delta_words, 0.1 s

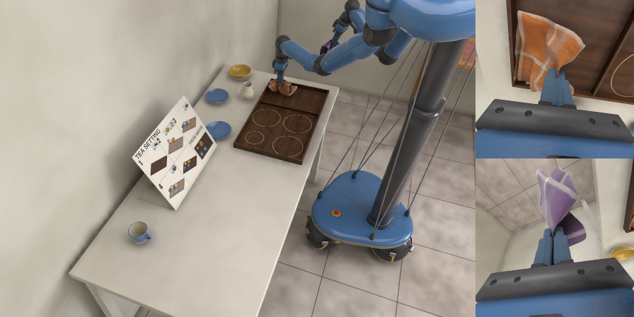R 520 1103 1981, -22 96 18, -59 2 -81, 7. L 208 1213 1771, 0 100 0, -36 0 -93, 3. Base. Camera 1306, -1 72 70, 100 2 0

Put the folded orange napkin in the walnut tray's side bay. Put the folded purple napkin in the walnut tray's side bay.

R right 0 close 2 L left 8 down 22 near 22 tipaway 0 open 2 B500500500
